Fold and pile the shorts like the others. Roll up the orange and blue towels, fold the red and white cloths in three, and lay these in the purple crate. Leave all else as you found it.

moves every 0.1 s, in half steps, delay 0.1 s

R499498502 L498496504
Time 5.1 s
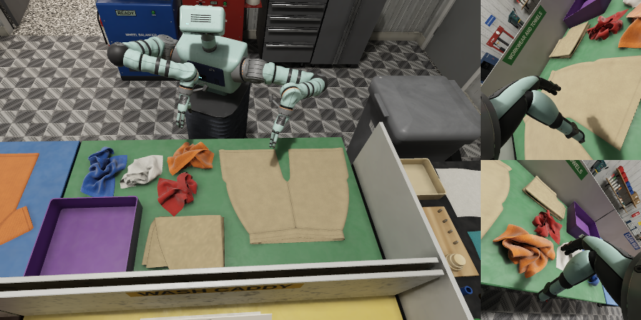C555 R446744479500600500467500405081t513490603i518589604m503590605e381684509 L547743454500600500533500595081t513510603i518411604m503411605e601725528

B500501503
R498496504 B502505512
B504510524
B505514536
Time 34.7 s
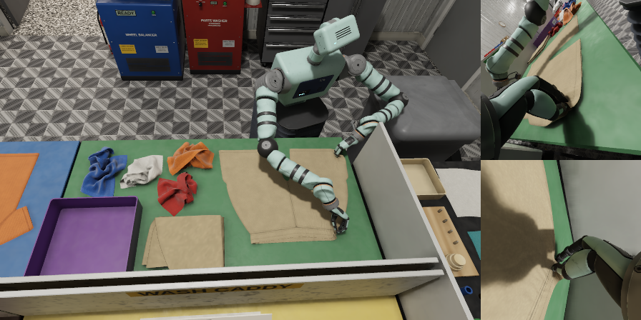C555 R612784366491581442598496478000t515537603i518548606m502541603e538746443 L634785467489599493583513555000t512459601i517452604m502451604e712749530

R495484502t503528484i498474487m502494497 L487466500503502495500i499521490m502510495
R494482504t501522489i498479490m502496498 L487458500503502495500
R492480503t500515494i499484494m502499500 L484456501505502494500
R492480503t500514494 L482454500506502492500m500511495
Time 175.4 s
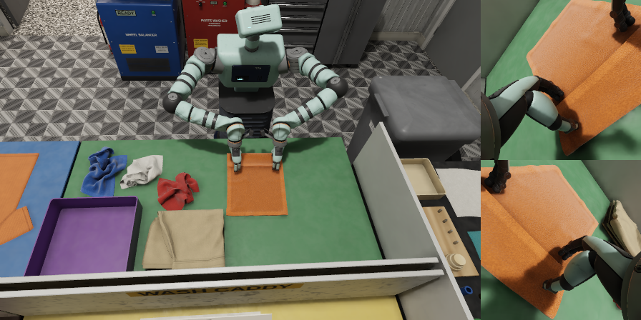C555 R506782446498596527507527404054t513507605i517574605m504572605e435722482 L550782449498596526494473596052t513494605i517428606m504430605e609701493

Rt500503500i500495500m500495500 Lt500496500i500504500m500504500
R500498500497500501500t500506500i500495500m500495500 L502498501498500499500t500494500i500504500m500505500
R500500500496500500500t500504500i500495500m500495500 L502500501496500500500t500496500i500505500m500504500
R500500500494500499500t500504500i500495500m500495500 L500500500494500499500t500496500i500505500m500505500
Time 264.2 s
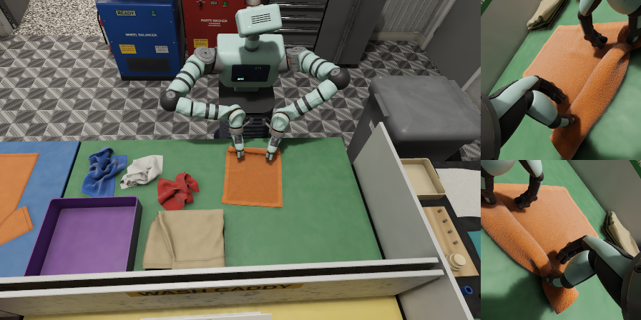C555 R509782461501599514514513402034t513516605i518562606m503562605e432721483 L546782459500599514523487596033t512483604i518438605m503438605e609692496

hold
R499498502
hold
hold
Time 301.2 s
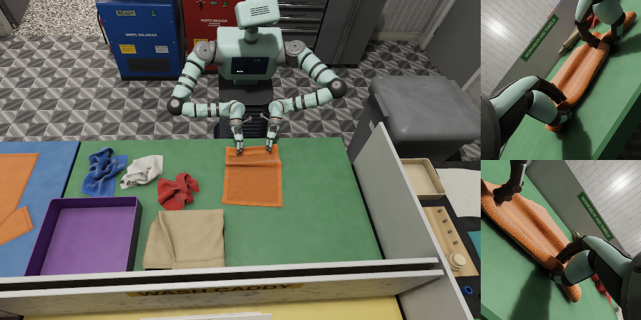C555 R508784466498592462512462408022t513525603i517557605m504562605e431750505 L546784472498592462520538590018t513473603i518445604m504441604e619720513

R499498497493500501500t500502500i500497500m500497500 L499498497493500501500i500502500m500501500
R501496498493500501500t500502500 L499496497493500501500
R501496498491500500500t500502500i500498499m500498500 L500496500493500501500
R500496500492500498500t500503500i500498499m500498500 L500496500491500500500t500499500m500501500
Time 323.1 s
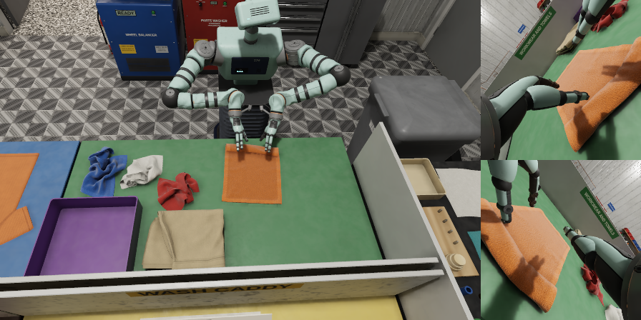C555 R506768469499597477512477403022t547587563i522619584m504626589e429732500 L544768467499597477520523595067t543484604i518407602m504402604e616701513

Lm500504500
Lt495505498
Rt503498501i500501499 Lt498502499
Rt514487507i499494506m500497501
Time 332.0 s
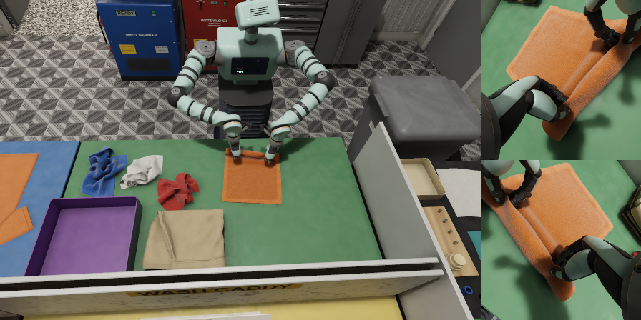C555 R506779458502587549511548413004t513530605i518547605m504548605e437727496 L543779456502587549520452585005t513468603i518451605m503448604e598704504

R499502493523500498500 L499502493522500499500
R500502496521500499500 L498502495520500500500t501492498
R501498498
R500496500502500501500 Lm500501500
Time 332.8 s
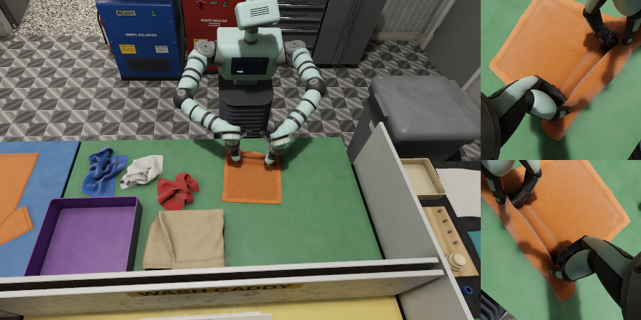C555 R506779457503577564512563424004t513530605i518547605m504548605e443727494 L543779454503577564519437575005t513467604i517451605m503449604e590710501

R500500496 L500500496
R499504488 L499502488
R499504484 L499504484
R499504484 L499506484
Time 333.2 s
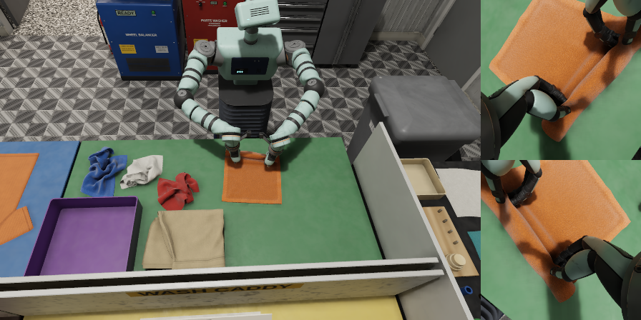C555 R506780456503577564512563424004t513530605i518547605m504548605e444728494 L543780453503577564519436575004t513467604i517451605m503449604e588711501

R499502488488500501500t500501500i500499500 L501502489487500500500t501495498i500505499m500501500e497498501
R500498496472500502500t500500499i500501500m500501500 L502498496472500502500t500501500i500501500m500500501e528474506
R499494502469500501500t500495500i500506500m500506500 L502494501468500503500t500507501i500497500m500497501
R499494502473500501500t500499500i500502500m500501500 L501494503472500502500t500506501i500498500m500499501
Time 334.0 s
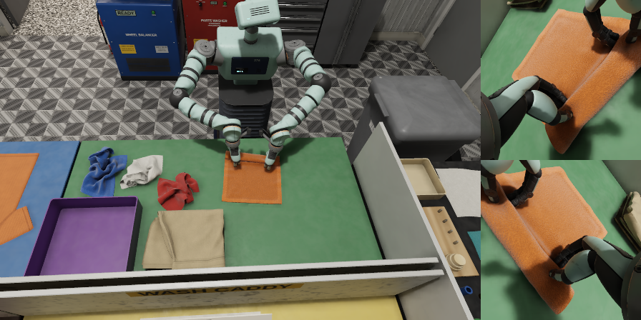C555 R506781451502592539511539408013t513526604i518552605m504552605e438728496 L543781448502592540520461590017t513475604i518446605m503446605e595704503

R501494503473500501500t500495500i500505500m500506500 L499494502474500503500t500504500i500496500m500495500
R502496501478500501500t500496500i500504500 L499496502478500501500m500497500
R500498500487500500500 L501496503485500499500
hold
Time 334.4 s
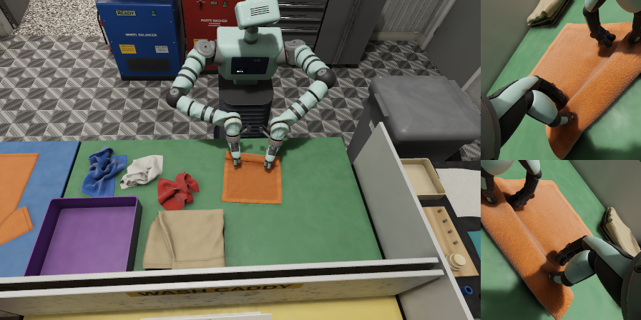C555 R506781450501599516511516402024t513521604i518558605m504558605e434729497 L543781447501599517520484597025t513480604i518442605m503441605e599699505

hold
hold
R500494504488500501500m500499500 L501496503488500501500
R501492507478500501500t500501500m500501500 L502494505478500501500i500499500
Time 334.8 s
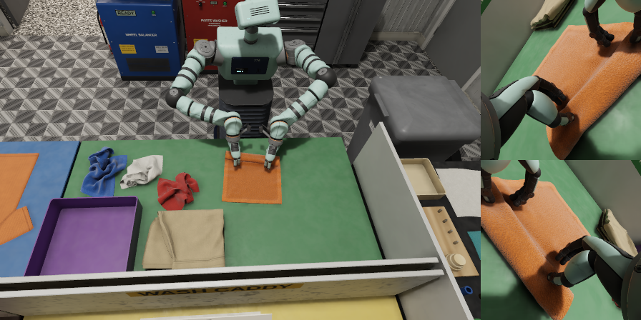C555 R506781450501599514511514402027t513520604i518559605m504559605e434729497 L543781447501599514520486597027t513480604i518441605m503441605e599699505

R501492507475500501500i500499500m500499500 L500494509475500501500t500499500i500501500m500501500
R499494506472500502500 L500494509475500501500i500501500
R499494506472500502500 L501494507475500501500
R501494507475500501500 L499494506473500501500e517520501
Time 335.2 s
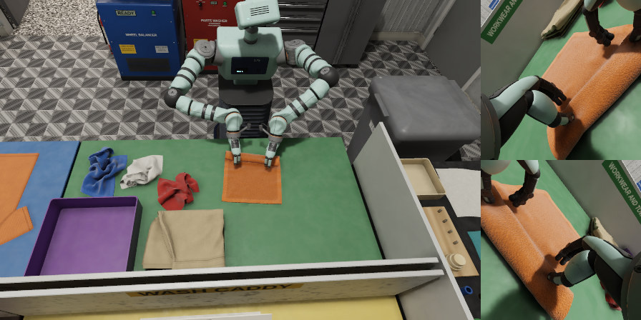C555 R506780450500600496511496401025t513521604i518558605m504559605e432731499 L543780448500600496520504598026t513480604i518442605m503442605e602699506

R501494507473500501500 L499494506472500502500
R501494507475500501500t500502500i500498500m500498500 L499496506475500501500t500498500i500502500m500502500
R501494507484500501500t500503500m500499500 L501496507484500501500t500497500i500501500m500501500
R500498509t501507499i500495499m500498500 L501496507493500501500t500493499i500504499m500502499
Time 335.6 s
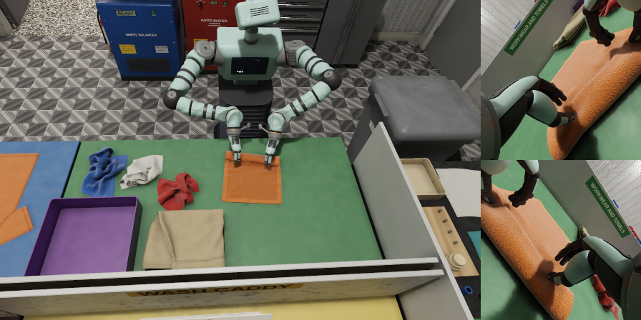C555 R506779450499597476511477403024t513521604i518558605m504558605e430734500 L543780448499597477520523595024t513479604i518442605m503442605e607703507

R500500509497500501500t500503500i500497500m500496500 L500498509496502500500t500497500i500504500m500503500
R499500506497500501500t500502500i500498500m500499500 L500500509t500499500i500501500m500501500e496500498
R499498506t499499500m500499500e500498500 L501500507498500499500t500496499i500502500m500502500e495500497
R499498511498500499500t500499500e500496500 L500498509t500498500i500503500m500504500
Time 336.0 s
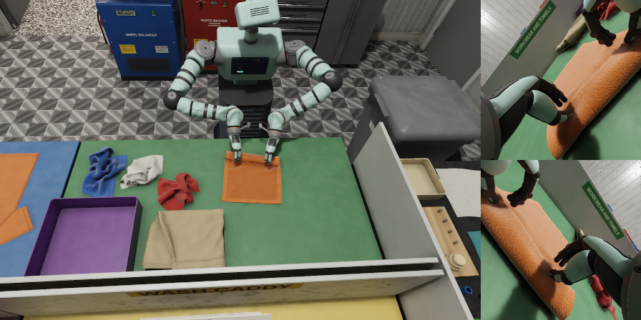C555 R506780452498596473511473404016t513526604i518554605m504555605e430736500 L543780449498596472520527594017t513475604i518446605m503445605e608704507

R501494521503500499500t500503499i500497499m500498499 L499494522504500500500t500498500
R502492529511500501500t500501500i500498500m500498500 L502492529511500501500t500503501i500499500m501500500
R501494521518500500500t500499500i499500500m500501500 L501494521518500500500t500497500i500502500m500501500
R501500507523500498500t500503500i500498500m500499500 L501502507523500498500t500500501i500501500
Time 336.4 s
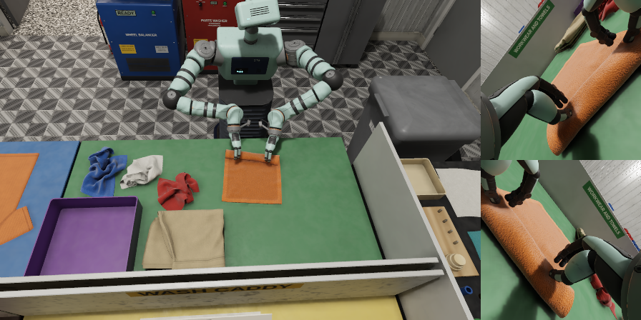C555 R506779455499597476511476404013t513527604i518552605m504554605e430734500 L543779453499597476520524595012t513473604i518448605m503448605e608703508

R500504500525500499500t500500501i500501500m500499500 L500506500525500499500t500499500i500501500m500501500
R500504500525500499500t500502500i500498500m500499500 L499504497525500499500t500498499i500501499m500501499
R502500501527500499500t500498500i500502500 L500498500526500497500t500499499i500501500
R501496503527500499500t500496500i500504500m500503500 L501494503526500497500t500502500i500498500m500498500
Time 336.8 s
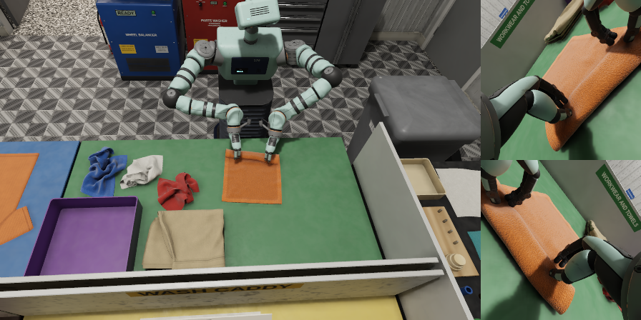C555 R506781456500600493511494401012t513527604i518552605m504553605e430732499 L543781454500600494521506598010t513472604i518449605m503449605e605699508

R500492504523500498500t500495500 L500492504524498500500t500506501i500495501m500495501e478484496
R500492504521500499500i500503500 L500494504520498500500e481486498
R500494504518500500500t500496500i500504500m500503500 L500492504516500499500t500507501i500494501m500494501
R500494504512500499500t500496500 L501494507513500500500t500503500i500497500m500498500
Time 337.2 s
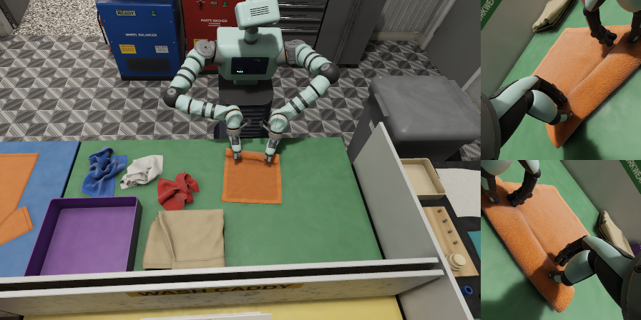C555 R506780457500599512511512401020t513523604i518555605m504556605e431729498 L543780455500599512520488597017t513475604i518446605m503445605e601694507

R500496509500500500500t500495500i500505500m500505500 L500498509503500499500t500506500i500495500m500495500
R500496509491500500500t500497500i500503500m500503500 L500498509489500499500t500502500i500499500m500499500
R499498511487500500500t500495500i500505500m500505500 L501498512487500500500t500506500i500494500m500494500
R499498511487500500500i500503500 L501498512488500501500t500502500i500498500m500498500
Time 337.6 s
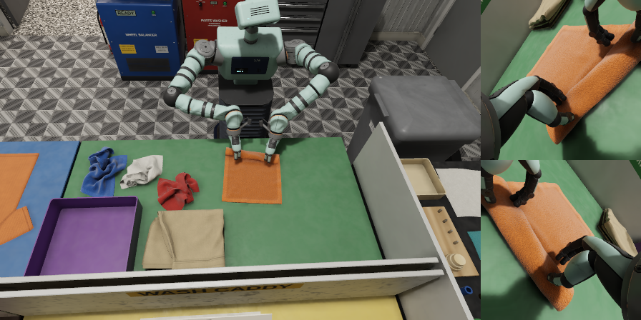C555 R506780458500599514511514402029t513519604i518560605m504560605e431729498 L543780456501599514520486597027t513481605i518441605m503441605e601693508

R502498510488500501500t500494500i500505500m500505500 L502498510488500501500t500506500i500494500m500494500
R502498510491500500500t500497500i500502500m500503500 L500498509488500501500t500502500i500499500m500499500
R500500509491500500500t500494500i500505500m500505500 L499500511491500500500t500507500i500494500m500494500
R500500509493500501500 L500500509494500499500i500495500m500495500
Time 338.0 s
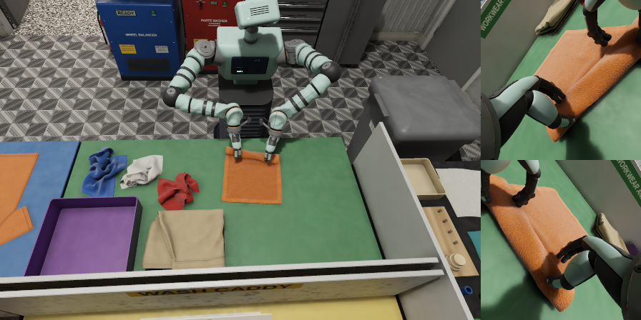C555 R506780460500600505511505401039t513514604i518565605m504565605e430730499 L543780457500600505520495598036t513485605i518436606m503436605e603693508

R499498506496500500500 L501498507496500500500
hold
hold
hold
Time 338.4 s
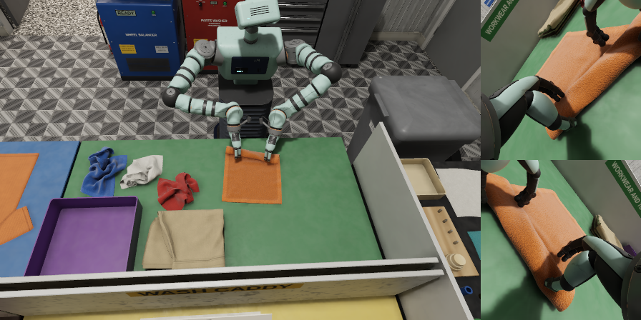C555 R506780461500600502511502401046t513510604i518569605m503569605e430731499 L543780458500600501520499598046t513490605i518432606m503431605e604694508

R500494504488500501500t500501500i500499500m500499500 L500500504491500500500t500502500i500498500m500498500
R500492509477500502500t500502500i500498500m500498500 L501504507480500500500e510518498
R501490512472500502500t500505500i500497500m500499500 L500504509478500501500t500503500i500497500m500497500
R502490510471500502500t500502500m500498500 L500504509477500502500
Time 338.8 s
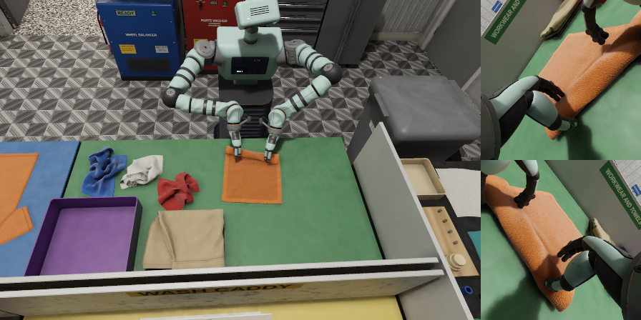C555 R506780461499600493511493401045t513510604i518568605m503568605e429731500 L544781459500600494520505598049t512491605i518430606m503430605e605696508

R500492509469500501500t500503500i500498500m500499500e501514503 L500504509479500501500t500503500i500497500m500497500
R499494511471500502500t500507500i500496500m500497500 L501504507482500500500t500501500i500499500m500499500
R501494512479500501500t500503500i500497500m500496500 L500502504486500502500t500501500i500499500
R502496510487500500500t500502500m500499500 L499500502490500502500t500499500
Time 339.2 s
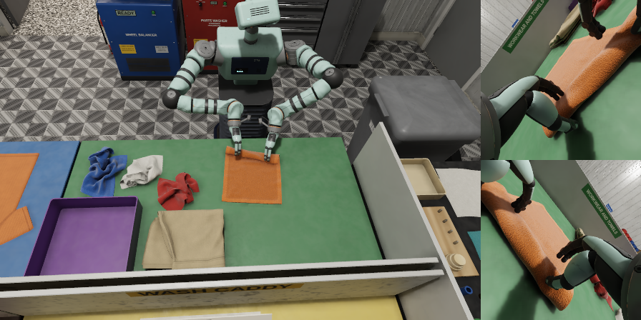C555 R506779462499596473511474404040t513514604i518565605m504567605e429735500 L544782460499598481520519596054t512494605i518427606m503427605e608701508

R502500510491500500500i500499500m500499500 L499500502491500500500i500501500
R501500512491500500500t500503500i500496500m500496500 L499498502491500500500m500501500
R499500511488500501500 L500500500494500499500t501496500i500502500m500502500e499506497
R499500511488500501500t500504500i500496500m500494500 L500502500494500499500t501492500i500504500m500503500e499506497
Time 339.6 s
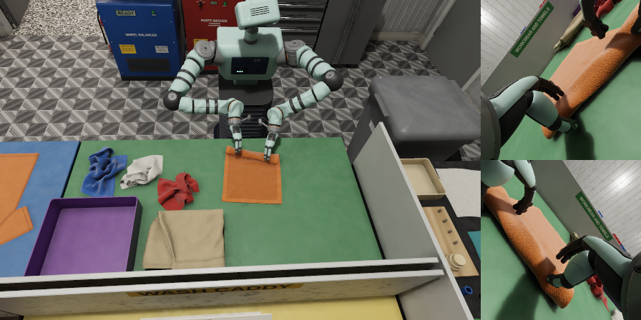C555 R506778464499593463512463408033t513517604i518562605m504563605e430737501 L543782459499596472520528594053t512494605i518428606m503427605e609704508

R500500509486500502500t500503500i500496500 L500502500491500500500t501489499i500506499m500504499e499512497
R500500509484500501500t500503500i500496500m500496500 L500502500491500500500t500501500i500500499m500501500
R501500507498500499500t500503500i500496500m500496500 L500500500493500501500t500505500i500498500m500499500
R501498503512500499500t500503500i500496500m500496500 L501498503493500501500t499508500
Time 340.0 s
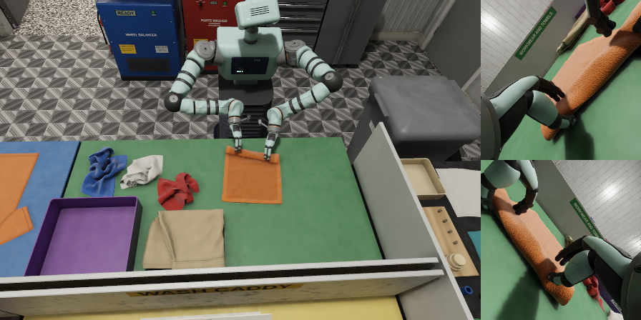C555 R506779465498588453512454412023t513521604i518557605m504557605e430741502 L543783459499594467520533592041t513486604i518432605m503431605e609706508

R500496500518500500500t500504500m500497500e501480494 L501500503491500500500t500508500
R500498500520500500500i500498500m500498500 L501500503491500500500t500508500
R501498498521500499500 L500500504494500499500t500508500
R501498498521500499500i500499500m500499500 L501502503494500499500
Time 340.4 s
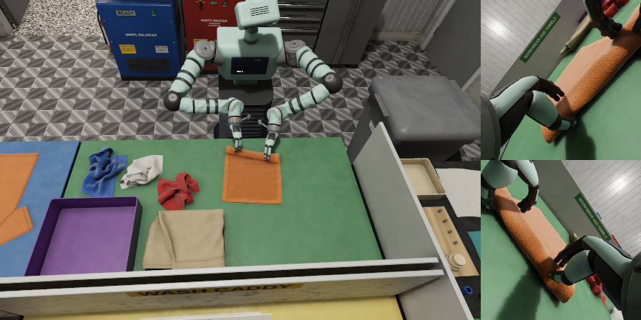C555 R506779466498593464512464407015t513525604i518553605m504553605e430738501 L543782459498592461520538590047t513489604i518430605m503430605e609708508

R500498500522500499500t500502500 L501502503493500501500t500508500
R500498500522500499500t500506498i500496499m500498499 L500502504493500501500t499508500
R501498498523500498500t501510497i500494498m500497499 L501502503491500500500
R501498498523500498500t501509497i500494498m500497499 L501502503492500498500t500509500
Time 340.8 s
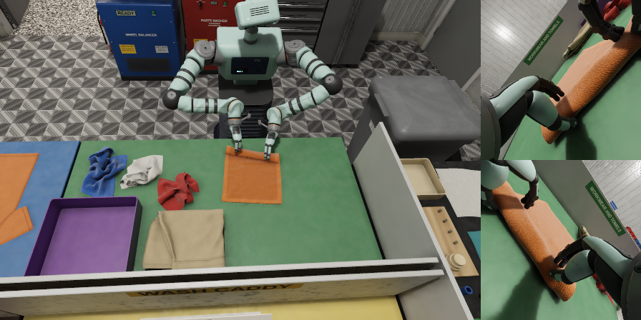C555 R506780466499598479512480403011t513528604i518551605m504552605e429735500 L543782459498590457520543588048t513490604i518430605m503429605e610710508

R499498497525500499500 L501502503494500499500
R499498497525500499500e503480495 L501502503493500501500
R499498497525500499500m500499500 L503502504493500501500
R499500497525500499500t500501500 L503504504493500501500t499508500
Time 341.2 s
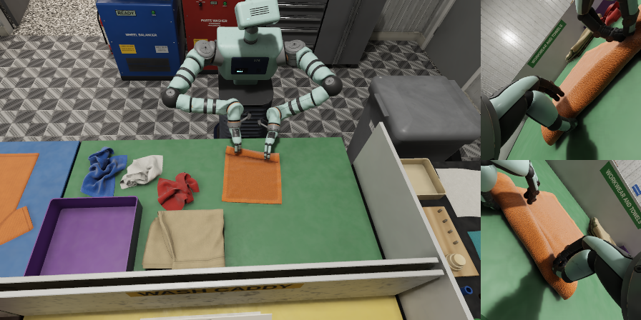C555 R506780465500600498511498401000t514536601i518546603m504549604e429731499 L543781459498588452520548586049t513491604i518430605m503429605e610712508

R501498498525500499500 L501504503491500500500
R501500498525500499500i500499500 L501504503492500498500t499504500
R500498500522500499500t500498501i500501501m500501501 L503504504491500500500t500496500i500503500m500502500e495512497
R499496502516500499500t499492502i500505501m500504501 L502504505489500499500t500492500i500505500m500503500
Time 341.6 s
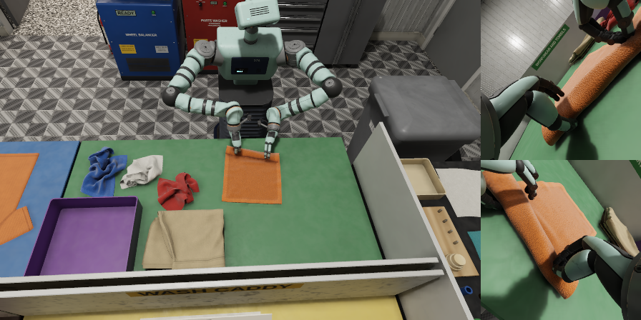C555 R506781465501598518512517402000t514536602i518546603m504548604e430729499 L543781459497585447520552583049t513492604i518430605m503429605e611714508

R501496503512500499500t499488503i500509502m500507501 L502504505487500500500t500489499i500507499m500504499
R500494504511500501500t499491502i500506501m500504501 L501502507487500500500t500493500i500505500m500503500
R502494505509500500500t500491501i500508501m500506501 L500500509487500500500t501491499i500507500m500505500
R501496507t500497500i500503500m500502500 L500498509488500501500i500506500m500505500
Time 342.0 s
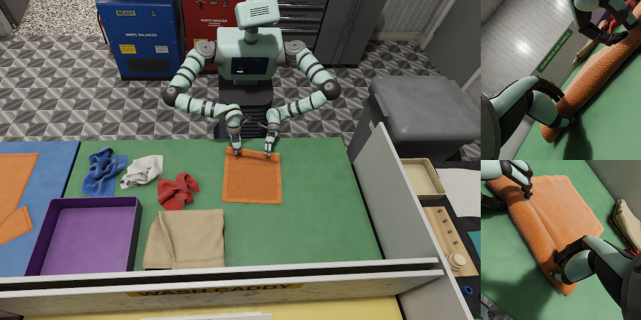C555 R506780466501596528512528405015t513526604i518553605m504554605e431728498 L544782460497580440519559578034t513482604i518436605m503433605e611718508

R500498509491502500500t500494500i500506500m500505500 L500500504500500500500t500495499m500505499
R499498511479500501500t500498500i500502500m500502500 L499500502514500498500t500498500m500504500
R499498513475500501500t500494500i500505500m500506500 L500500500521500499500t500501500i500500499m500501500e495466497
R500500513475500501500t500498500i500502500m500502500 L500500500522500499500t499505501i500498500
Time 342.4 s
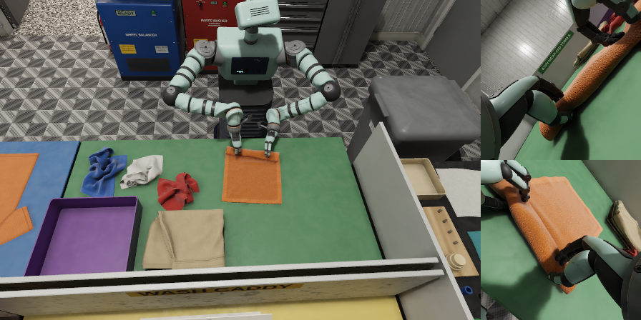C555 R507780467501597523511523403025t513520604i518559605m504558605e430728498 L544782461497580440520559578023t513476603i518442605m503439604e611719508

R501502512478500501500t500494500i500506500m500506500 L500500500525500499500t499507501i500496501m500499501
R502502510479500501500t500498500i500502500m500502500 L501502498525500499500
R500502509475500501500t500496500i500503500m500503500 L500500500516500499500t500507501m500499500
R500506509470500503500t500498500 Lt500508501
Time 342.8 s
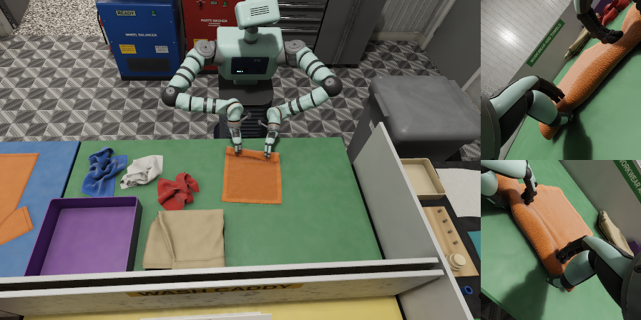C555 R506781469500600505511505401035t512516604i518563605m504563605e429730499 L544783460498590456520544588027t513478604i518439605m503438605e610711508

R499506506468500503500 Lt500508501
R499506506466500502500t500498500i500501500m500501500 Lt500509501
R501506507466500502500m500501500 Lt500509501
R501506507471500502500 Lt500510501
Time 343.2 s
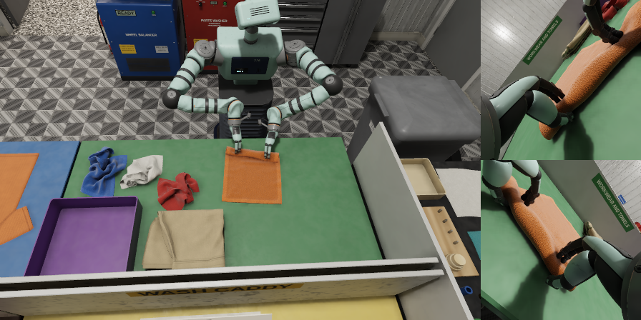C555 R506783469499598481511481402038t512514604i518565605m503565605e429735500 L544783460498591458520542589029t513480604i518438606m503438605e610710508

R500502504482500500500 Lt500510501
Lt500510501
Lt500510501
hold
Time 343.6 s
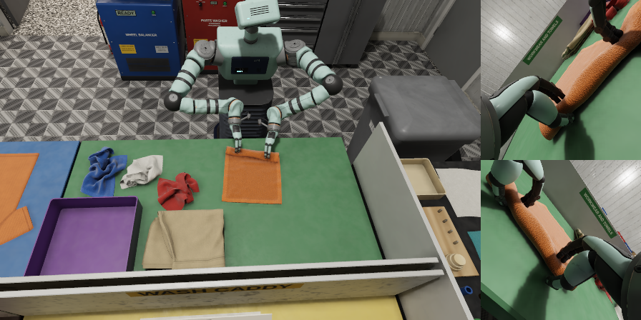C555 R506783469499595467511468406039t512514604i518565605m503565605e430739501 L544783461498591458520542589031t513482604i518438606m503438605e610710508

R501502498499500502500t500500501 Lt500505501i500501500
R501502498496500500500t501504500i500497500m500498500 L500504500496500500500t500504501m500501500
R501502498493500501500t501508499i500495499m500497499 L500504500491500500500t500502501i500502500m500502501
R499502497491500500500t501510498i500493499m500496499 L501504498491500500500t500498500i500503500m500501500
R500500496488500501500t500506499 L501506498490500502500t501493499i500506499m500502500
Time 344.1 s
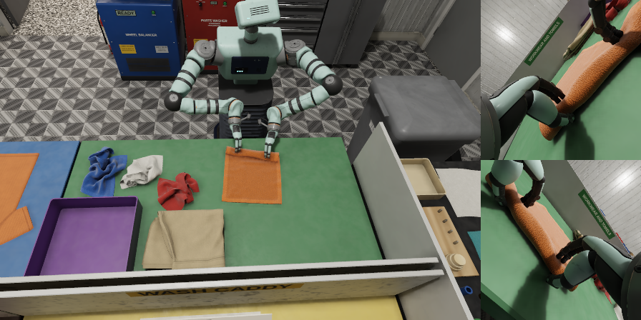C555 R506783469498594465511465407033t513517604i518563605m504564605e430740501 L543782461498590455520544588030t512482604i518439606m503439605e610711508

R499498497488500501500t500506500i500495500m500496500 L501504498488500501500t501489498i500508498m500504499e493518497
R501498498488500501500t500497502i500501501m500499501 L500502500487500500500i500507498
R500498500487500500500t500497501i500501501 L498498499487500500500m500504499
R500498500487500500500t500502500i500497500m500498500e504504500 L500496500487500500500t500499500i500502500
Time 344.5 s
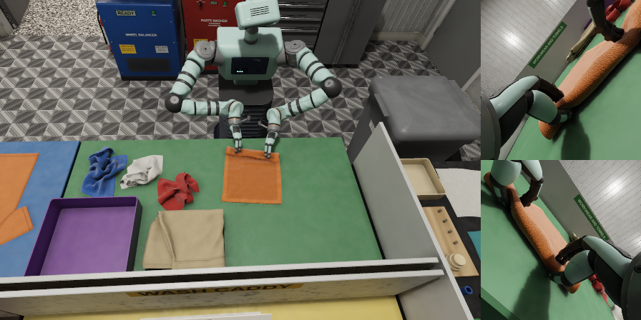C555 R507784468498590457512457410022t513524604i518558605m504560605e431742502 L544783460497586449520550584015t513472603i518447604m503442605e610714507

R498500499486500502500t500508498i500493499m500496499 L500498500487500500500t500501500m500501500
R498502499484500501500t500509498i500493498m500496499 L500500500487500500500
R500500500482500500500t500508498i500494498m500496499 L500500500486500502500t500501500i500500501
R500498500480500500500 L499498502487500500500i500501500m500501500
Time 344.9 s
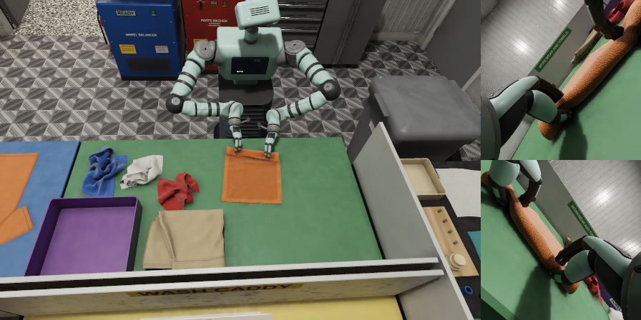C555 R506784467497585447512448416015t513528603i518554605m504557605e431744502 L544783459497581441520558579014t513472603i518448604m503444604e610718507

R500498500487500500500 L499496502t500495499i500504499m500502500
R500498500493500501500m500498500 L498496499t500493499i500505499m500503500
R498496499i499497500 L499494497
R498496499497500501500t500503500 L501494498502500501500t500495499i499505499m500503499
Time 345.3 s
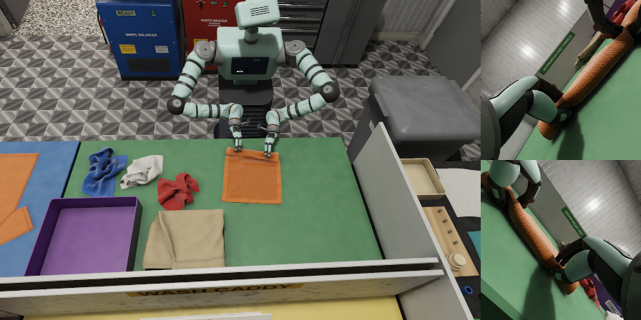C555 R506783466497579439512439421009t514531602i518551604m504554604e432747503 L543783459497577436520563575011t513470603i518449605m503445605e610721508

R501496498496500500500i500497500m500498500 L501494498t500494498m500503499
R501496498t500504499i500496499e504494495 L499494497503500499500i500506498
Rt499504499m500498500e503492495 L500496500503500499500
Rt499505499i500495499m500498500
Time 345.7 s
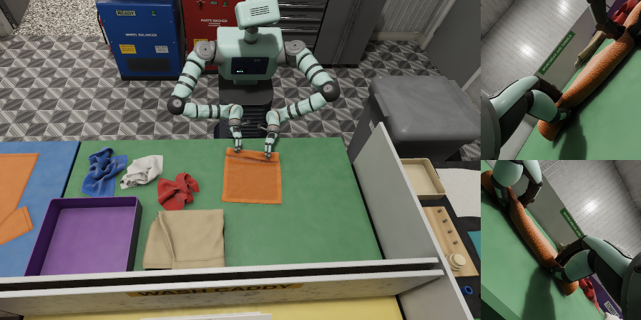C555 R506783466497578437512438423007t514532603i517551604m504553604e432746503 L543782458497578438520562576008t513469603i517449605m503447604e610720507

hold
Rm500497500 L499496502
Rt500505498i500495498m500497499
Rt500506498i500494498m500497499
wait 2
R499490497511500501500 L501492498511500501500e495474497
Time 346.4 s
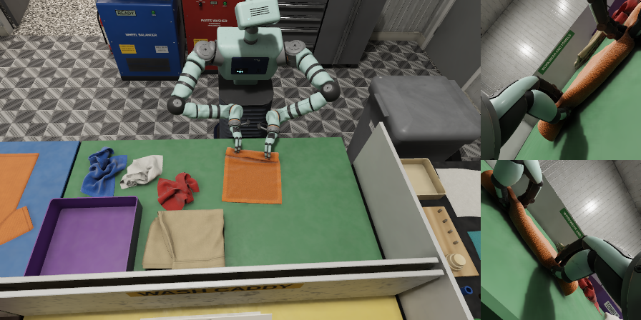C555 R506783465497578437512438423005t514533603i518549604m503551605e432746503 L543782458497578438520561577008t514469603i518449605m503447604e610720507

R499484493522500499500t499506498 L501488494521500499500
R499484493528500498500i499495499 L499486493525500499500
R499484493528500498500t499505498 L499486493525500499500
R499484488529500498500e496456489 L500484491528500498500
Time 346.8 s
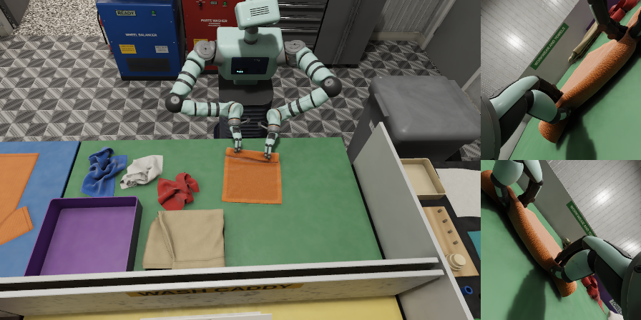C555 R506781464498587450512451414005t514532603i518549605m503551605e431742501 L543781457498587450520549585008t514469603i518450604m503448604e610712507

R499484484529500498500t499504499i500496499 L501484489532500497500
R500484482531500499500t500503499i500497499m500499500 L500486487532500497500
R500486482532500497500i500498499 L500486487531500499500e479452501
R499488484529500498500t499502500 L499488488529500498500
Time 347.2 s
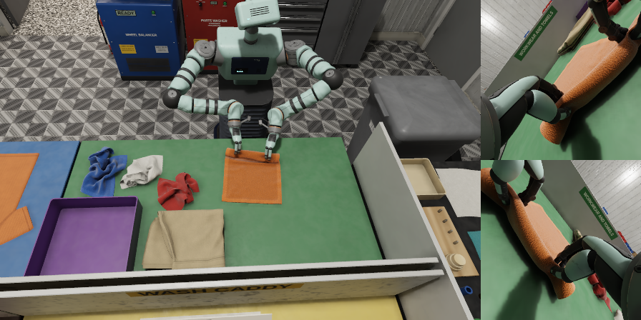C555 R506779461498596472511472405005t514531603i517548605m503550605e430733499 L543779454499596472520528594008t514470603i518450604m503448604e608702508

R498490486527500499500t499501500i500499500 L498490490528500498500
R499492488528500498500 L498492490528500498500
R499494488528500498500i500499500 L501492489528500498500
R500494487527500499500t499501500 L501492489527500499500
